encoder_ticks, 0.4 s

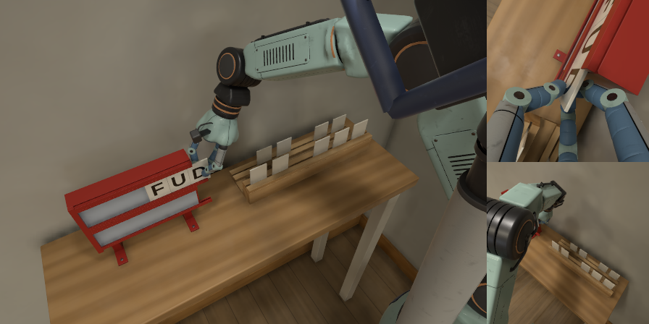R joints -36 26 86 27 57 9, 393 425 178, -15 44 -89, 97 24 -4, 0, tips 0 -10 147, 6 4 146, -6 4 145. Torso joints 283. Base. Camera -154 444 765, 67 -14 -73, -25 -97 -5
1634,2338,3028,2350,2692,2147,0,0,-10,147,6,4,146,-6,4,145,283,0,0,2048

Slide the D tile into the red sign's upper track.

1635,2336,3030,2351,2692,2145,0,0,-11,147,7,4,146,-6,4,145,283,0,0,2048
